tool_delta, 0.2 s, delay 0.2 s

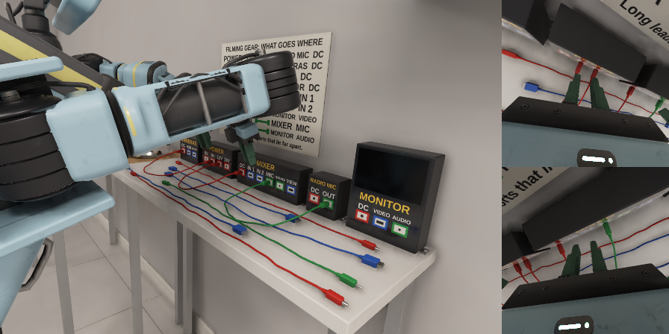R 7 205 884, 28 92 29, 50 12 -86, 20. L -145 200 1055, 32 92 24, 79 -12 -60, 20. Base. Camera 309, 1 25 97, 100 -5 0

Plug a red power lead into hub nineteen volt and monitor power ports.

R518590482486503533503 L504466480514504467503 B500500500
